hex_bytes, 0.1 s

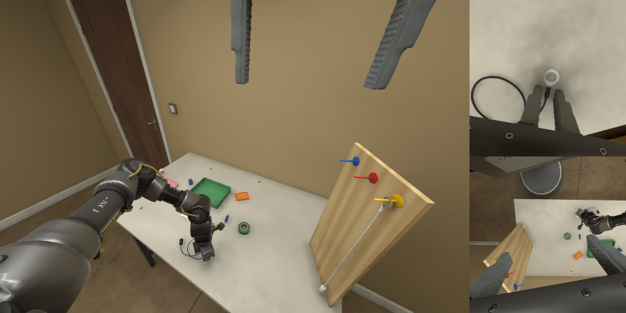R 66 11 168, 0 100 0, -96 0 28, 110. L -124 739 356, 0 100 0, 44 0 -90, 18. Base. Head 16 32. Camera 1551, 0 53 85, 100 0 0

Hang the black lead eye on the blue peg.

8008008008008008000007FE803800800800800FF0800800800800800
